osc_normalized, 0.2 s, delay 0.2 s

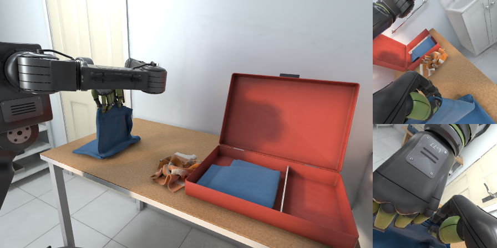R 477 -39 223, -1 0 -100, 6 100 0, 0, tips 15 39 125, 22 53 126, 3 52 126, -12 47 122, -27 49 110. L 374 -46 223, 0 -1 -100, -3 100 -1, 0, tips 16 -46 121, 22 -59 126, 4 -57 125, -13 -52 122, -27 -53 110. Base. Camera -293 -843 501, 84 44 -33, 48 -88 4

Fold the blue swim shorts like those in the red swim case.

[0.000, 0.024, 0.001, -0.004, 0.000, 0.000, 1.00, 0.000, 0.000, 0.000, 0.000, 0.000, 0.000, 0.000, 0.000, 0.000, 0.000, 0.000, 0.000, 0.000, 0.000, 0.000, 0.000, 0.024, 0.001, -0.004, 0.000, 0.000, 1.00, 0.000, 0.000, 0.000, 0.000, 0.000, 0.000, 0.000, 0.000, 0.000, 0.000, 0.000, 0.000, 0.000, 0.000, 0.000, 0.000, -0.064, 0.000]
